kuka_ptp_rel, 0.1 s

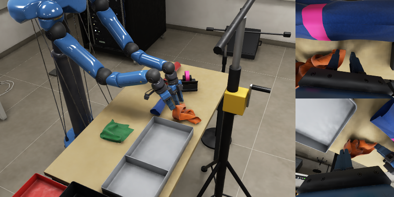R joints -1 45 66 9 -88 -44, 757 -170 122, 38 17 -91, -69 71 -15, 1. L joints -17 42 53 0 -74 6, 722 16 17, 35 -10 -93, 20 98 -3, 34. Torso joints 672. Base. Camera 1289 -1346 1165, -40 69 -60, 89 46 -6

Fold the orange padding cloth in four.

R: PTP_REL {A1 0.00, A2 0.02, A3 -0.05, A4 0.00, A5 0.02, A6 -0.01}
R: GRIP(0.0)
L: PTP_REL {A1 0.00, A2 0.03, A3 -0.06, A4 0.00, A5 0.03, A6 0.00}
L: GRIP(26.6)
